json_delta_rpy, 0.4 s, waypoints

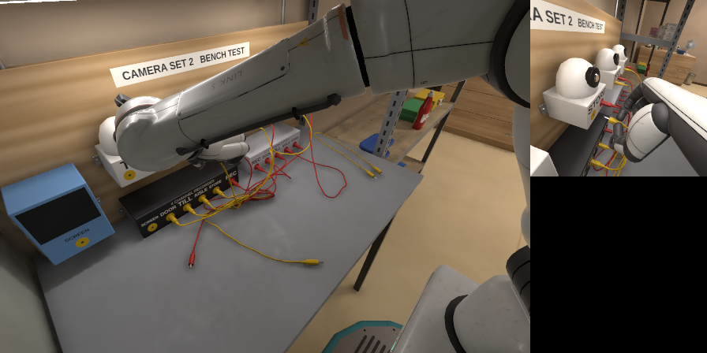R 707 120 984, 47 -17 -87, -1 -98 19, 0, tips 24 53 154, 26 78 156, 9 64 88, -15 62 79, -32 59 72. Base. Camera 240 401 1344, 55 -55 -63, -71 -71 0

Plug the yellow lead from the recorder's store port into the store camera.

{"arm": {"position": {"x": 16.7, "y": -0.3, "z": 0.1}, "rotation": {"roll": 0.1, "pitch": 5.7, "yaw": -1.0}, "thumb": {"thumb_x": 4.7, "thumb_y": 24.6, "thumb_z": -14.4}, "index": {"index_x": 5.1, "index_y": -22.4, "index_z": -15.1}, "middle": {"middle_x": 0.0, "middle_y": 0.1, "middle_z": -0.6}, "ring": {"ring_x": -0.3, "ring_y": 0.4, "ring_z": -0.2}, "little": {"little_x": 1.1, "little_y": 0.2, "little_z": -0.5}}}
